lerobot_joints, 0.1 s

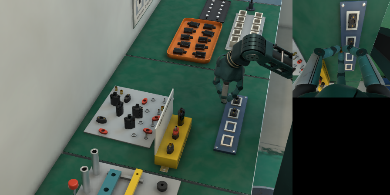R joints -72 -23 144 -33 -96 -134, 192 154 71, 1 0 -100, -97 -26 -1, 7, tips 0 -12 152, 9 5 152, -11 6 152. Torso joints 689. Base. Camera -737 895 979, 71 -34 -62, -43 -90 0
{"j1.pos": -72.3, "j2.pos": -22.8, "j3.pos": 144.3, "j4.pos": -33.1, "j5.pos": -95.5, "j6.pos": -133.7, "grip.pos": 4, "thumb_x.pos": 0.0, "thumb_y.pos": -11.8, "thumb_z.pos": 152.0, "index_x.pos": 9.3, "index_y.pos": 5.4, "index_z.pos": 152.3, "middle_x.pos": -10.6, "middle_y.pos": 6.1, "middle_z.pos": 152.1, "t1.pos": 688.6, "forward.pos": 0.0, "left.pos": 0.0, "turn_left.pos": 0.0}

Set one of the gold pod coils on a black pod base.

{"j1.pos": -78.6, "j2.pos": -28.6, "j3.pos": 144.7, "j4.pos": -35.3, "j5.pos": -94.7, "j6.pos": -126.3, "grip.pos": 0, "thumb_x.pos": 0.0, "thumb_y.pos": -10.3, "thumb_z.pos": 151.4, "index_x.pos": 5.9, "index_y.pos": 3.7, "index_z.pos": 150.5, "middle_x.pos": -7.1, "middle_y.pos": 4.4, "middle_z.pos": 151.0, "t1.pos": 688.5, "forward.pos": 0.1, "left.pos": 0.0, "turn_left.pos": 0.0}
